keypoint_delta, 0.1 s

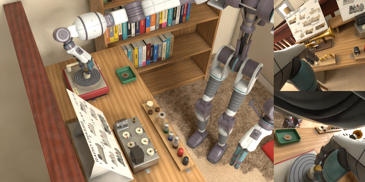R -304 1249 1271, 0 100 1, 86 1 -52, 14, tips 21 37 153, 34 73 155, 9 71 154. L 462 1191 680, 0 100 0, 68 0 73, 119, tips 21 14 152, 30 -130 154, 6 -130 154. Base. Camera 1404, 0 75 66, 100 0 0

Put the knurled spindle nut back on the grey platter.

R500502499513500493488500508t501511497i499495499m500495498 L500501500m500500500 B500500500
